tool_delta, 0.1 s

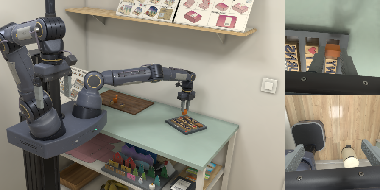R -266 391 951, 0 100 0, -51 0 -86, 110. L 315 818 1902, 0 100 0, 84 0 55, 28. Base. Camera 892, 2 36 93, 100 -5 0

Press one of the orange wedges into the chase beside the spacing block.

R500500500 L500500520500500500490 B500500500
